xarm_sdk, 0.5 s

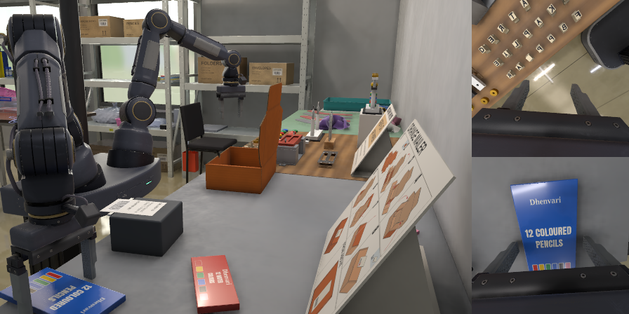R 398 -595 839, 0 0 -100, -16 -99 0, 110. L 311 503 972, 0 0 -100, -71 -71 0, 70. Base. Camera 837 -1050 1195, -30 92 -24, 95 31 1
right.set_servo_cartesian([397.9, -594.8, 839.4, -179.9, 0.0, -9.2])
right.set_gripper_position(849)
left.set_servo_cartesian([311.4, 503.1, 972.4, -179.8, 0.1, -45.0])
left.set_gripper_position(542)
base.move(0.0, 0.0, 0.0)

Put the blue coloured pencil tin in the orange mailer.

right.set_servo_cartesian([397.7, -595.0, 833.6, -180.0, -0.1, -9.2])
right.set_gripper_position(633)
left.set_servo_cartesian([311.2, 503.2, 972.5, -179.8, 0.1, -45.0])
